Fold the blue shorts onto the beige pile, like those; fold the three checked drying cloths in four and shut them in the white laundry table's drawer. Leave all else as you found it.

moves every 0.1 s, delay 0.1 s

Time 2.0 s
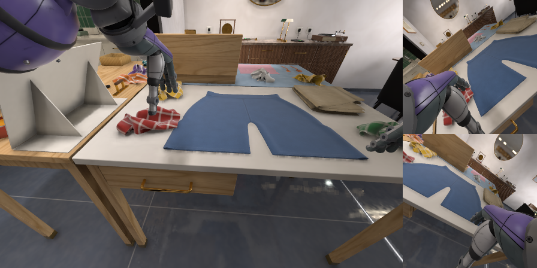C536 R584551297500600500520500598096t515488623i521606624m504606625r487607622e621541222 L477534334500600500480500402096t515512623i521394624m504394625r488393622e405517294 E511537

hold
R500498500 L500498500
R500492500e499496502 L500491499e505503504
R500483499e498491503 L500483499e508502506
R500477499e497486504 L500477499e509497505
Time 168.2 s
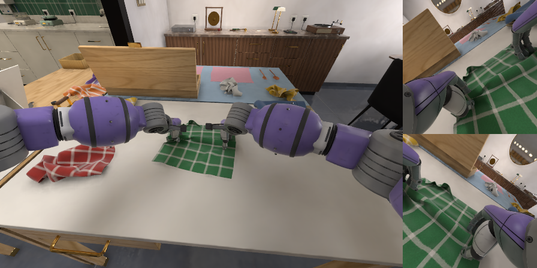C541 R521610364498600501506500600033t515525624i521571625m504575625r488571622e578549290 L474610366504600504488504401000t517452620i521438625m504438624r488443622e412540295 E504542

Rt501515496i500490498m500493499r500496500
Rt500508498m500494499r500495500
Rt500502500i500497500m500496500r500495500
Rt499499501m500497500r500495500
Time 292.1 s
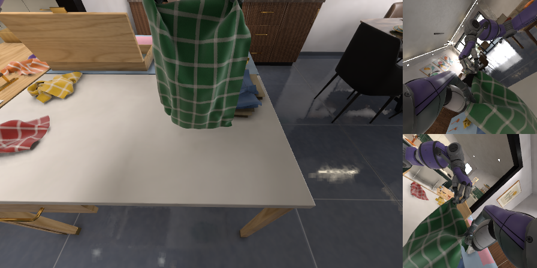C550 R517513351478591534422462549000t515542623i522552626m503548624r488547621e594521288 L476513351528590533410537476000t513439615i522449623m503445624r487449622e406528291 E500550

R499500500 B505531500
B506533500
B506536500
B506538500
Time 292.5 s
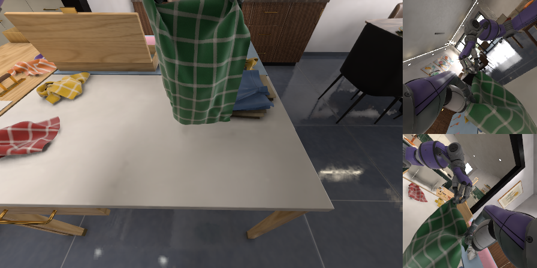C550 R516513351478591534422462549000t515542623i522553626m503548624r488547621e594521288 L476513351528590533410537476000t513439615i522449623m503445624r487449622e406528291 E500550

B506539500
B507539500
B507538500
B506537500
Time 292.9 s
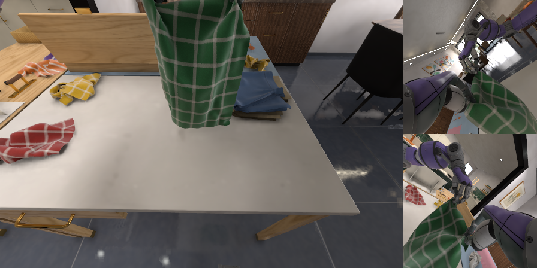C549 R517513351478591534422462549000t515542623i522553626m503548624r488547621e595521288 L476513351529590533410537476000t513439615i522449623m503445624r487449622e407528291 E500550

B506534500
B505532500
B505528500
B504525500
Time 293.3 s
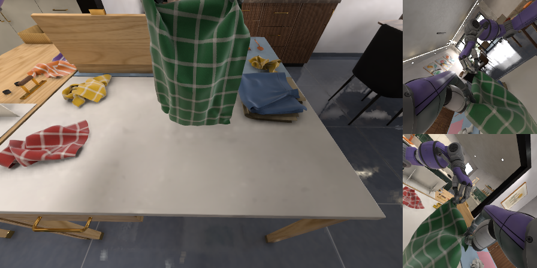C549 R517513351478591534422462549000t515542623i522553626m503548624r488547621e595521288 L476513351529590533410537476000t513439615i522449623m503445624r487449622e407528291 E500550

B504521500
B503516500
B502510500
hold
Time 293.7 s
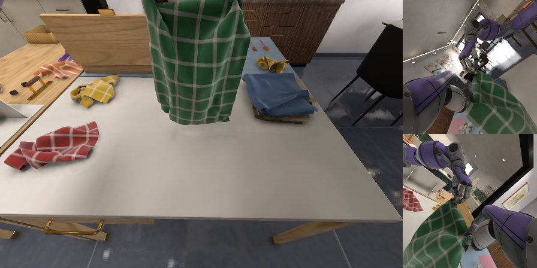C550 R517513351478591534422462549000t515542623i522553626m503548624r488547621e595521288 L476513351529590533410537476000t513439615i522449623m503445624r487449622e406528291 E500550

hold
hold
hold
hold
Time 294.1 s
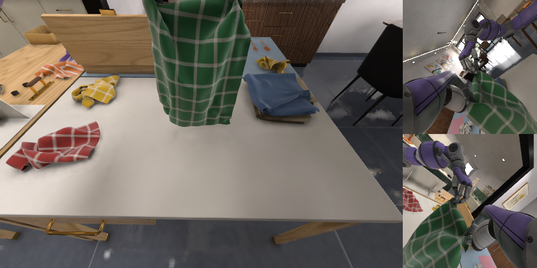C549 R516513351478591534422462549000t515542623i522553626m503548624r488547621e594521288 L476513351528590533410537476000t513439615i522449623m503445624r487449622e406528291 E500550

hold
hold
R500500502 L500500502
R500500505 L500500505
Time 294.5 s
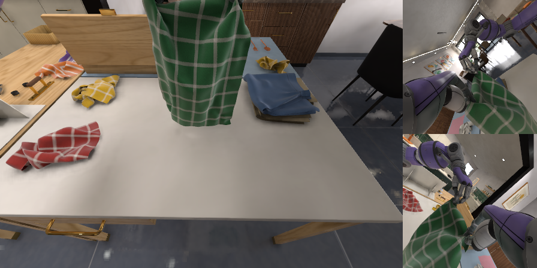C550 R516513351478591534422462549000t515542623i522553626m503548624r488547621e594521288 L476513351528590533410537476000t513439615i522449623m503445624r487449622e406528291 E500550

R499500509501500499500 L500500509
R499500512 L500500512501499501500
R499500515501501499500 L500500515
R500500517501501498500 L501500517502499501500
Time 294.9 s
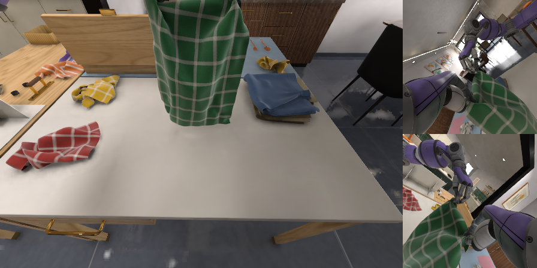C550 R516513355478591535421463549000t515542623i522553626m503548624r488547621e593521289 L476513355528590533410537476000t513439615i522449623m503445624r487449622e408527292 E500550

R499500518501501498500 L501500518
R499500518501501498500 L500500518
R499500517 L500500517501499501500
R500500517501501499500 L500500517502499502500
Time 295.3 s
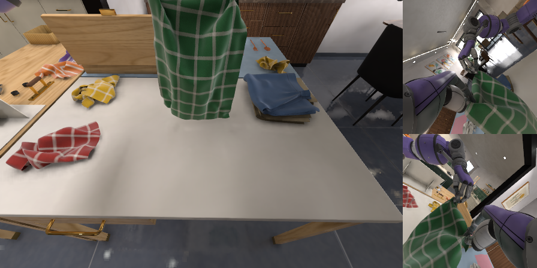C550 R516513362481591536421464550000t515542623i522553626m503548624r488547621e588520292 L476513362527590535410536476000t513439615i522449623m503445624r487449622e412525294 E500550

R500500518501500498500 L500500518
R500500518501500498500 L500500518502499501500
R499500518501501498500 L500500518502499501500
R499501518 L501500517502499502500
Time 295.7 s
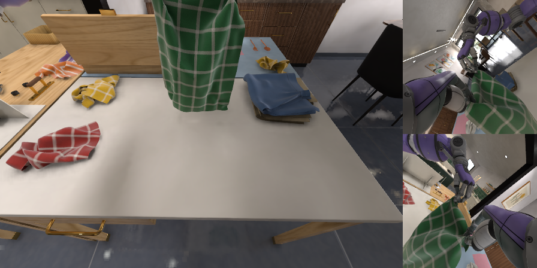C550 R516513370483591537420465549000t515542623i522553626m503548624r488547621e583519295 L476513370525590537410535476000t513439615i522449623m503445624r487449622e417523297 E500550

R500501517501501499500 L500500517502499502500
R500501517501501498500 L500501517502499502500
R500501518 L500501518502499501500
R499502518501500498500 L501502518502499501500
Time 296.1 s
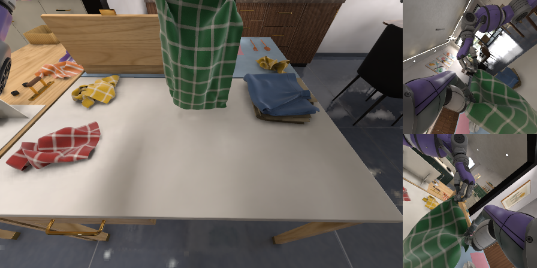C550 R516513377486591538420467550000t515542623i522553626m503548624r488547621e578517297 L476514377522589539409533476000t513439615i522449623m503445624r487449622e423520299 E500550

R500503518 L501503518503499502500
R500504517501501498500 L500503517503499502500
R500503516 L500503515502499502500
R499502513 L500503513502499502500
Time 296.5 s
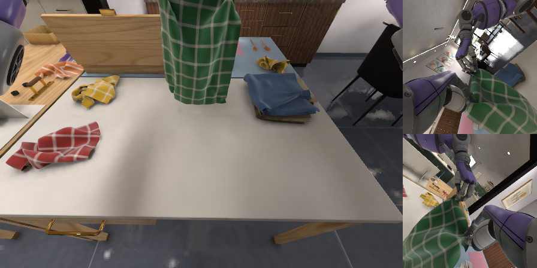C550 R516515384488592538420468550000t515542623i522553626m503548624r488547621e571515299 L476515384520589542408532476000t513439615i522449623m503445624r487449622e429516300 E500550

R500502510501500499500 L500502510
R500502507 L500502507
R500501504 L500501504
hold
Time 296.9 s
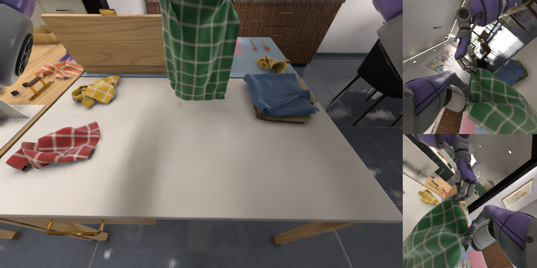C550 R516516389489591539419469550000t515542623i522553626m503548624r488547621e567514301 L476516389518588543408531476000t513439615i522449623m503445624r487449622e434513301 E500550

hold
hold
L500500500
hold
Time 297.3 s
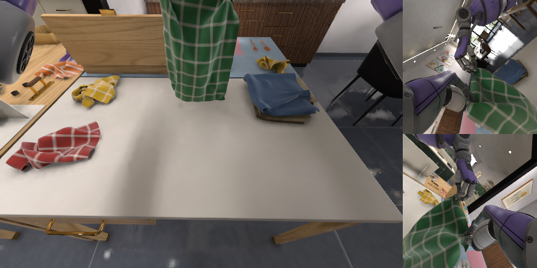C549 R516516389489591539419469550000t515542623i522553626m503548624r488547621e566514301 L476516389518588543408531476000t513439615i522449623m503445625r487449622e434513301 E500550

hold
hold
hold
hold
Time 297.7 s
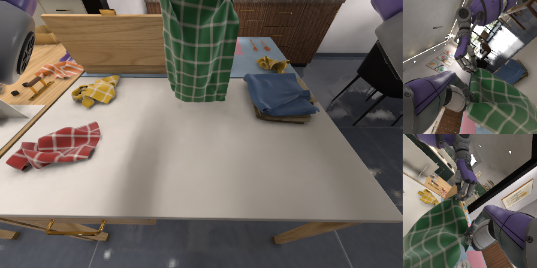C550 R516516389489591539419469550000t515542623i522553626m503548624r488547621e566514301 L476516389518588543408531476000t513439615i522449623m503445624r487449622e434513301 E500550

hold
hold
hold
R500503498 L500503498
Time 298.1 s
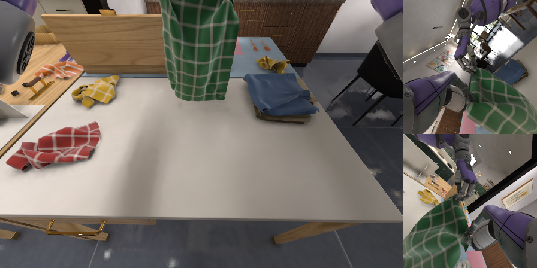C550 R516516389489591539419469550000t515542623i522553626m503548624r488547621e566514301 L476516389518588543408531476000t513439615i522449623m503445624r487449622e434513301 E500550

R500507496 L500507496
R500511494499500500500e513506497 L500511494499500500500
R500514492 L500514492
R501517489499500501500 L500518489498501499500e481517497
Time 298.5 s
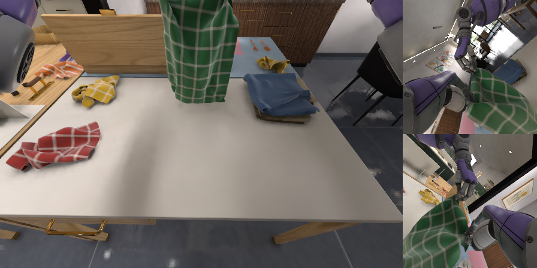C550 R516518388489591539419469550000t515542623i522553626m503548624r488547621e569516300 L476518387518588543408531475000t513439615i522449623m503445624r487449622e431517301 E500550

R500521486 L500521487498501499500e480520496
R500521485499499501500 L500521486498501499500
R500521485 L500521485498501500500
R500519485498499500500 L499519484498501500500
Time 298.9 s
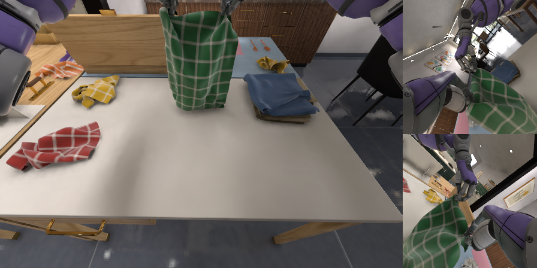C549 R516526382489592538419469550000t516542623i522553626m503548624r488547621e577522298 L476526382519589541408531475000t513439615i522449623m503445624r487449622e423526299 E500550

R500519484498499500500 L499519483498501500500
R501519483498498500500 L499519483497502500500
R500519483498497500500 L500519483497502501500
R500518482498497499500 L501519483497502501500
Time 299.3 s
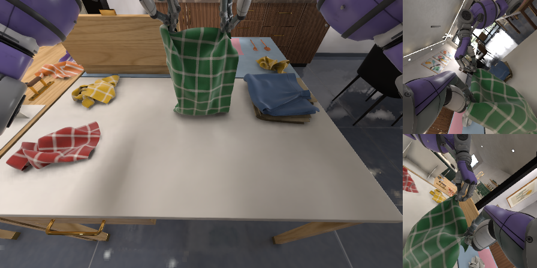C549 R516534376488592536418470550000t516542623i522553626m503548624r488547621e584528295 L476534376520590538408530476000t513439615i522449623m503445624r487449622e417533296 E500550

R500517482498497499500 L500518483498501501500
R500518482497497499500 L500517482498502501500
R500518482497497499500 L500517481497502501500
R500518482498497499500 L500517481497502502500
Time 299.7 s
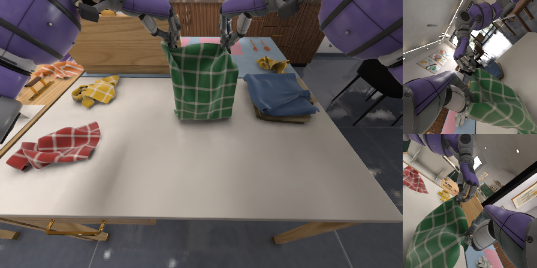C549 R516543367488594532416473547000t515542623i522553626m503548624r488547621e589533292 L476543367519592534407528477000t513439615i522449623m503445624r487449622e411540292 E500550

R500517481498496499500 L500517482497502502500
R501517482498496499500 L500517482498502502500e488506491
R500517482497496498500 L500517481498502501500
R500517481497496498500 L500517481498502502500
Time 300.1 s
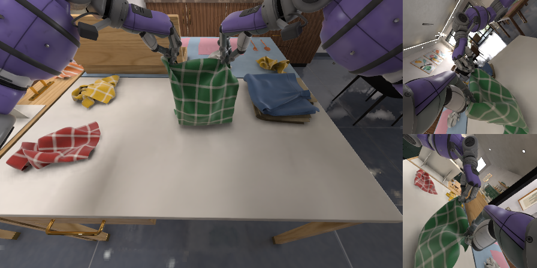C550 R516549360487595530413475543000t515542623i522553626m503548624r488547621e593536289 L476549360517593531405525479000t513439615i522449623m503445624r487449622e407543289 E500550

R499516481498496498500 L500516481497502502500
R500517481498496498500 L500517481497502502500
R500517481498497499500 L500517481498502502500
R500517481498497499500 L500518481498502502500
